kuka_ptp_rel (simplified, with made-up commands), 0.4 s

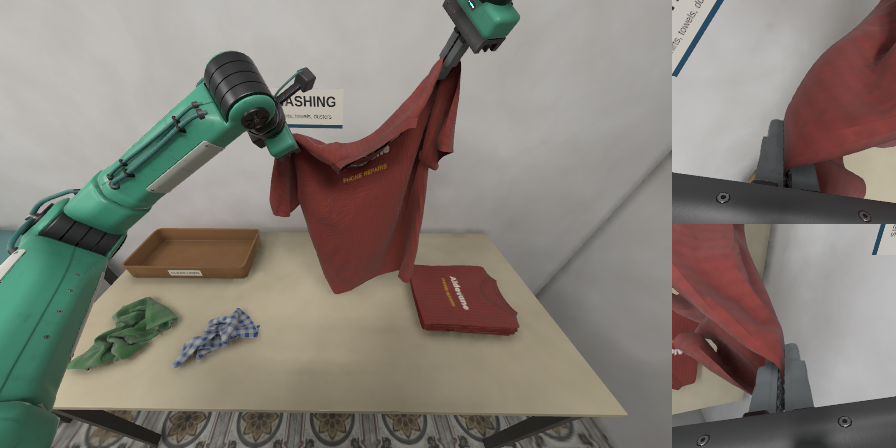R joints 137 36 -104 80 108 -79 -70, 677 -207 1574, 56 16 -81, 74 35 57, 3. L joints 88 30 -55 110 49 -98 -3, 657 105 1435, 80 -11 -60, -58 -45 -69, 3. Torso joints 805. Base. Head 0 38. Camera 143 -1 1608, 79 0 -62, 0 -100 0

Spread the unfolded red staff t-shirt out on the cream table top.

R: PTP_REL {A1 1.72, A2 3.95, A3 -4.86, A4 7.63, A5 -7.34, A6 5.48, A7 14.48}
R: GRIP(0.2)
L: PTP_REL {A1 7.13, A2 -1.24, A3 -1.33, A4 -9.11, A5 6.71, A6 -2.61, A7 -17.16}
L: GRIP(0.6)
